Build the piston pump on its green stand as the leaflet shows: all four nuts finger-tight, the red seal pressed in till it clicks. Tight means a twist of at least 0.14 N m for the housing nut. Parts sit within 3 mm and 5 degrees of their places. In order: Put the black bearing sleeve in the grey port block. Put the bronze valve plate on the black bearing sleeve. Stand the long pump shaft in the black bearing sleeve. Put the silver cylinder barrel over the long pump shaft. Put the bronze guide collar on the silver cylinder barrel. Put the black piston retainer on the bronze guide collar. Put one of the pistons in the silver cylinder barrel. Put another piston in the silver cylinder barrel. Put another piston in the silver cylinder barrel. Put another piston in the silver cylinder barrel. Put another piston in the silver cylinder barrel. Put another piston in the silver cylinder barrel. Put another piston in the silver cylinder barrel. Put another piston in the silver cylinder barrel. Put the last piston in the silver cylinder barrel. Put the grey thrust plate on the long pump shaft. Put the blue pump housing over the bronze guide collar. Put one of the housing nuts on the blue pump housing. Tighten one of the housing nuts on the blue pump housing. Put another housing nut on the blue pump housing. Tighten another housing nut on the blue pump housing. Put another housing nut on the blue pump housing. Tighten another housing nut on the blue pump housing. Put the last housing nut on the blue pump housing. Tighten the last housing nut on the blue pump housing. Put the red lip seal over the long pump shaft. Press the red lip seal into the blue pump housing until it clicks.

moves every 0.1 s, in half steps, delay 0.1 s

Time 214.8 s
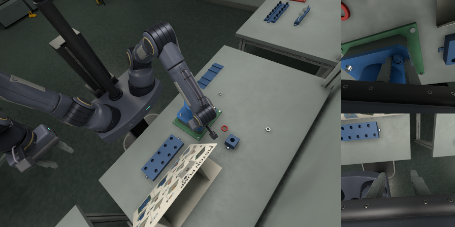C557 R389615289500600500434500425050e331563342 L496696347485594531410500456024e472588376

L520500497
L502500529
L485498546
L479498537
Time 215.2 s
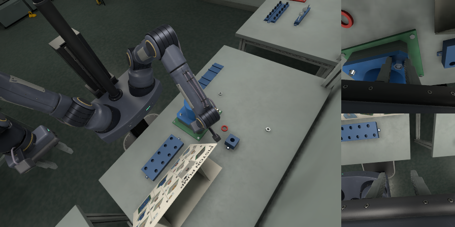C557 R389615289500600500434500425050e331563342 L497696348485594530410500456025e473588377

L481498511
L496498478
L515500458
L523500468
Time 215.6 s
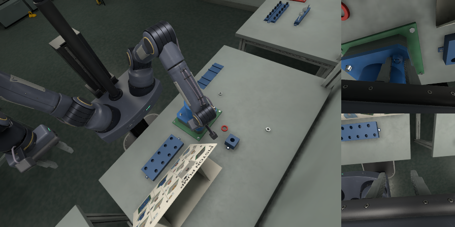C557 R389615289500600500434500425050e331563342 L496696348485594531410501456025e472586378

L518498496
L504498528
L484498544
L478498538
